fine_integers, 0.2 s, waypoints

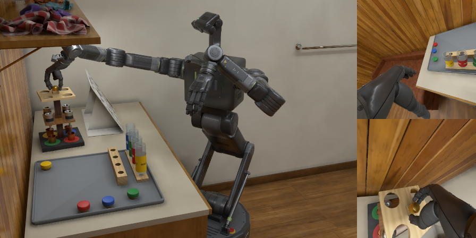R 556 -587 1109, -1 0 -100, 15 -99 0, 34, tips 14 22 124, 25 71 126, 6 71 126, -10 41 57, -22 41 52. L 499 149 1134, -1 0 -100, -100 0 1, 96, tips 15 12 123, 21 -106 124, 4 -106 125, -13 -107 122, -28 -104 102. Base. Camera 1766 796 1665, -80 -46 -38, -50 86 1
55577,-58750,110891,31296,2328,-93,3424,1408,2183,12443,2451,7107,12565,636,7107,12560,-986,4127,5714,-2209,4079,5173,49944,14890,113441,22199,-22168,-64,9600,1505,1200,12308,2109,-10566,12423,399,-10620,12530,-1253,-10691,12154,-2813,-10437,10222,0,0,0

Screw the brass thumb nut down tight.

55537,-58768,110869,28116,14063,-88,3449,1411,2161,12444,2372,7221,12564,636,7105,12557,-986,4023,6303,-2040,3852,5805,49876,14830,113500,22219,-22170,-10,9600,1505,1200,12308,2108,-10565,12424,400,-10619,12530,-1253,-10691,12154,-2813,-10437,10222,27,36,3
